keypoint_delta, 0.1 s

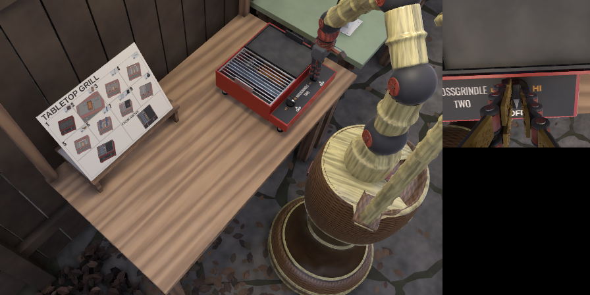R 386 1290 1091, 0 100 0, 65 0 76, 11. Base. Camera 2218, 0 87 50, 100 0 0

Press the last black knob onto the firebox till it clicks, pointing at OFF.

R499501500491499489511499512 B500500500
